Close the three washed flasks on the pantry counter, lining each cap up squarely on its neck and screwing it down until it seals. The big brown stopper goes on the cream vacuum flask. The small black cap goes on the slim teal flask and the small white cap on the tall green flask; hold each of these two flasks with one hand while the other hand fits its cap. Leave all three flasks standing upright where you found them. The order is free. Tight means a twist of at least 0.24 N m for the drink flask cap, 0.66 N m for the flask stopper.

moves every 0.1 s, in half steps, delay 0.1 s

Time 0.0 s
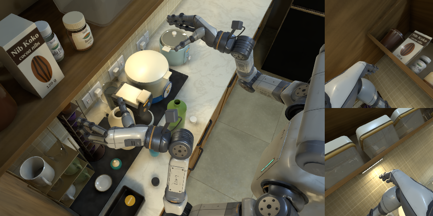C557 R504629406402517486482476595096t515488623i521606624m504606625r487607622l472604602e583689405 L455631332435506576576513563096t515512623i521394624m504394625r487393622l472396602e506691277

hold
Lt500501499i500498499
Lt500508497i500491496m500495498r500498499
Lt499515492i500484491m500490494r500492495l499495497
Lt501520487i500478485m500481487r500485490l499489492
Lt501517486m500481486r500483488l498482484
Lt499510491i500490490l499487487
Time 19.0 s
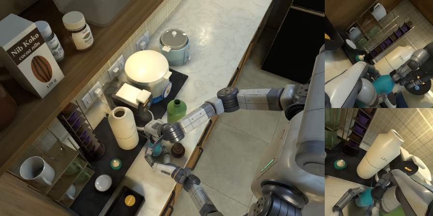C557 R483734362500600500439499579027t513525624i521568625m504567625r488561622l472562609e558690382 L485750358472500596596500528041t515481624i520426625m504425626r488426622l472431609e544717269

R499502498502582499500t504522493i500486496m500492497e443450434
R499500498500548500500t501504500i500497500m500498500
Rt500498500i500502500m500502500r500502500l500502500
Rt501496500i499504500m500504500r500504500l500504500
Rt502492499i499508499m500507499r500512500l500510500
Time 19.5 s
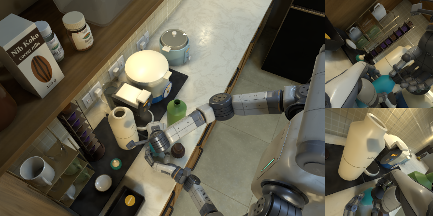C557 R483734362500600501482499598031t512523624i521570626m504570626r488562622l472563609e548682368 L485750358472500596596500528041t516481624i522426626m504425626r487426621l472431609e544717269

Rt502493500i500508500m500507500r500513500l500511500
Rt502497500i500504499m501506499l500510500
Ri500499500m500501500
R500500500500486500500m500498500e502494520
R500500500500450500500t500501500
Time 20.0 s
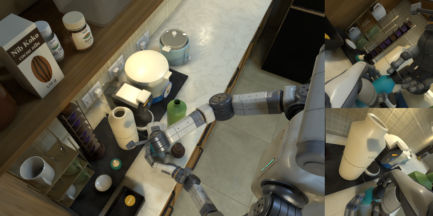C557 R483734361500600501481499598044t515518624i521576625m504577625r488575622l472576609e548682368 L485750358472500596596500528041t515482624i522426626m504425626r487426621l472431609e544717269

R501502502499418498500
R504502502499406498500e543498591 Lt500463487m501513496r500505499
R504500500499406498500
R502500499499406498500
R502500499499406498500
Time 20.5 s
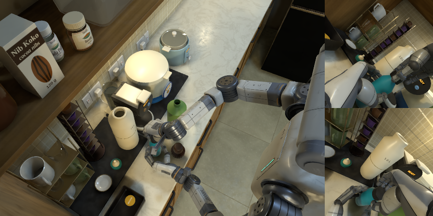C557 R483734361501600501418500557042t515518624i520575625m504575625r488576622l472577609e556681388 L485750358472500596596500528041t515482624i522426626m504425626r487426621l472431609e544717269

R503500501499406498500e536474555
R501500502498410501500
R499500503498418501500
R499500503499428498500
R499500503500430500500
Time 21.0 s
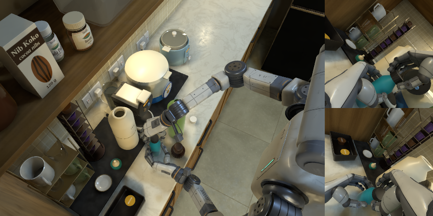C557 R484735361501600501402501478042t515518624i520575625m504575625r488576622l472577609e564676401 L485750358472500596596500528041t515482624i522426626m504425626r487426621l472431609e544717269

R499500503500434500500
R499500503500436500500
R501500502499432498500
R503502501499428498500
R502500499500432500500
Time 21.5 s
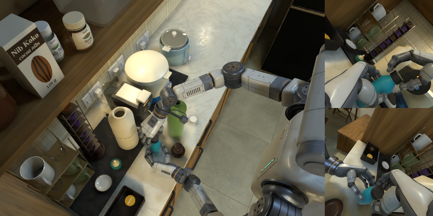C557 R484735362501600501434501425042t515518624i520575625m504575625r488576622l472577609e561674399 L485750358472500596596500528041t515482624i522426626m504425626r487426621l472431609e544717269

R501500497500458500500
hold
hold
Rt500506500i501493500m500493500r500492500l500493500
Rt500511500i501488500m500488500r500487500l500488500
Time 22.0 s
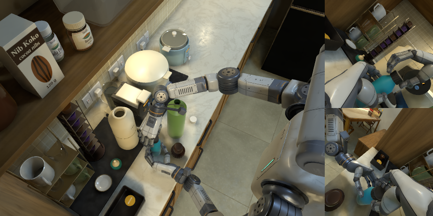C557 R484734362501600501455501411041t515518624i520575625m504575625r488575622l472577609e556675392 L485750358472500596596500528041t515482624i522426626m504425626r487426621l472431609e544717269

Rt500511500i500488500m500488500r500487500l500488500
Rt501500500i499500500m500501500r500496499l501496500
Rt502515496i499494497m500500498 Lt502462488i498521494
Rt503527492i499489496m500497497
Ri500487496m500494497l500501500
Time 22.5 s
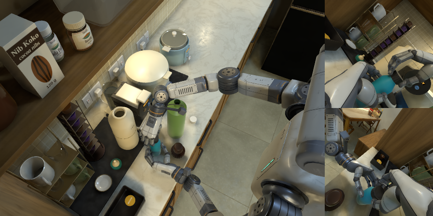C557 R484735362501600501455501411030t515524624i521569625m504569625r487564621l473566609e556675393 L485750358472500596596500528041t515482624i521426626m504425626r487426621l472431609e544717269

Rt503525492i500483495m501491497r500498500l500498500
Rt503526491i499482495m501490497
Ri499482495
Rt503524492i499483495
R500500500500506500500
R499500498500534500500
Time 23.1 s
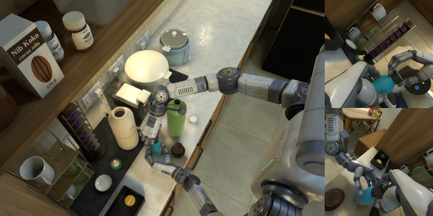C557 R484735362501600501454501411028t515526624i521569625m504568625r487563621l473564609e556675393 L485750358472500596596500528041t515482624i521426626m504426626r487426621l472431609e544717269

R499500498501562502500
R502500499501572502500e533484543
R501500497498570501500t503527491i499482495
R500500496497570499500t504530489i499480494m500490497e520510514
R500500496497570499500i499481494
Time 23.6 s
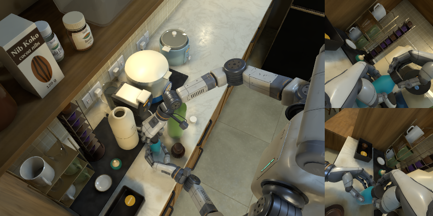C557 R484735362501600501414502449028t514526624i522569625m504568625r487563621l473564609e563673401 L485750358472500596596500528041t515482624i520426626m504426626r487426621l472431609e544717269

R498500497498574501500
R496500498498578501500t507533487i498479493m501488496
R496498498500580500500t507535486i498478493
R497498499500568500500
R497498499500554500500
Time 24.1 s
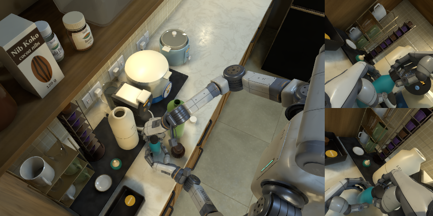C557 R483735361501600500401501515028t513526624i522569625m504569625r487563621l473564609e563679399 L485750358472500596596500528041t516481624i520426626m504425626r487426621l472431609e544717269

R497500499500546500500
R497500499500544500500
R497500499499544498500
R498500501499542498500 Lt499463488i500523494r501504499
R498498501500542500500t508534486
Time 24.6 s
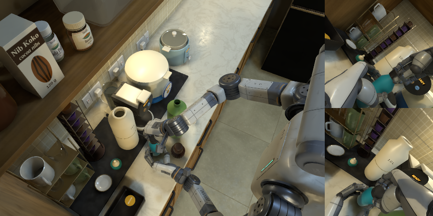C557 R483735361500600499416501554028t513526624i522569626m504569625r487563621l473564609e559682391 L485750358472500596596500528041t516481624i520425626m504425626r487426621l472431609e544717269

R498498501500542500500e478502467
R497500499499544498500
R497500499499544498500
R500500500499544498500
R500500500501544497500e477492462
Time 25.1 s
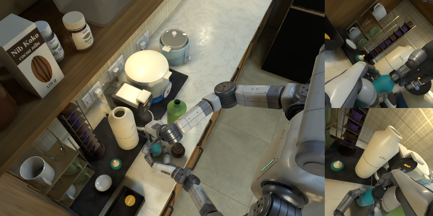C557 R483735361500600498442501582027t511526624i522568625m504569626r487563621l473564609e554684383 L484750358472500596596500528041t516481624i521425626m504425626r488426621l472431609e544717269

R500500500501544497500t512534486m500486495e473482463
R500498500500544500500e473474467
R501498502499544498500e472470465
R501500502499542498500t515534486e471470464
R500500500500496500500e502502503 L500500500500500500500
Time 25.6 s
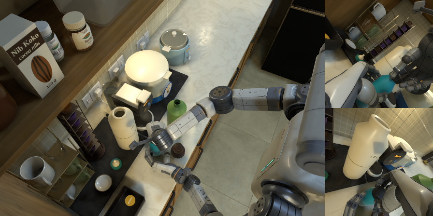C557 R482735362499600498477501597027t508527623i522567625m503569626r487563621l473564609e548679374 L485750358473500596596500527041t516481624i521425626m504425626r488426621l472431609e544717269

Rt518535486
Lt498463487m500514495
hold
hold
Rt514531488i498482494m501489496 Lt498469490i500520495m501512496r500504500
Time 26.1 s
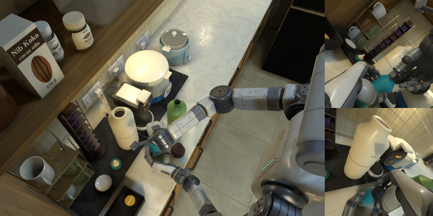C557 R482735362499600499471501596027t511526624i522568626m503569626r487563621l473564609e548680375 L485750358474500597597499526041t516481624i521425626m503425626r488426621l472431609e544717269

Rt506513497i499492498m500495499 Lt499486498i500509499m501505499r500502500
Rt500499500i500501500m500501500r500501500l500501500 Lt500501500i500499500m500499500r500499500l500499500
Rt500497500i500503500m500503500r500503500l500503500 Lt500503500i500497500m500497500r500497500l500497500
Rt501496500i500505500m500505500r500505500l500505500 Lt500504500i500496500m500496500r500495500l500495500
Rt503489500i500511500m500511500r500514500l500513500 Lt499514499i500487499m500487499r500487500l500482500
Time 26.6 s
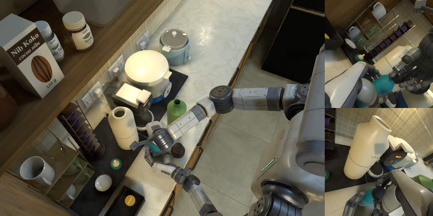C557 R482735362499600498471501596032t510523624i522570626m503572626r487564621l473566609e548680374 L485750358474500596596500526046t516483624i521422626m504422626r487424622l472429609e544717269

Rt503491500i499508499m500509499l500513500 Lt499515499i500485499m500486499r500486500l500480499
Rt503495500i499504499m501503499r500509500 Lt499511500i500490499m500491499
Ri499500500 Lt500504500i500497500
Li500501500
R500498500t501501500m500499500r500501500 L501500497t500499500l500499500
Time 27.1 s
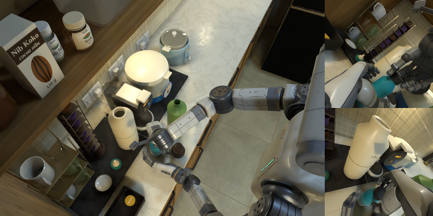C557 R482735362499600498472501596048t514515624i521578625m504579625r487578621l473580609e548679374 L485750358473500596596500527074t515498624i521409625m504410625r487409622l472408608e544717269

R501470502t501500501e494476513 L507500473
R501432502500498500500t501496501i500504500m500503500r500505500l500505500e489446528 L518498440t500502500i500497500m500497500r500497500l500497499
R504406507500494500500m500504500e493436539 L534492425500502500500t500514499i500489500m500485500r500487500l500489495
R510398513500488500500e502442546 L550478432t500515499i500489500m500485500l500489494
R515400517500482500500e511448549 L563464457501506502500l500492496
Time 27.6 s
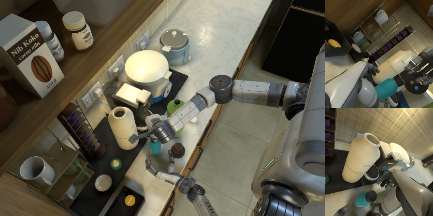C557 R483720363499600498469501595054t515512625i521581625m504581625r487582621l472584609e546671379 L490749346474500597597500526089t515505624i521402625m504401625r487401622l472401605e547716258

R514400519500478500500e513434548 L572452484501508502500i500495499r500495500l500496498
R514400519500478500500e513414544 L567444511500510500500i500496499
R517398520501478497500e520410541 L559438532500510500500e520500483
R522402524501476497500e531418540 L547438551501510502500e528504511
R528406530500476500500e541434545 L535442565501510502500
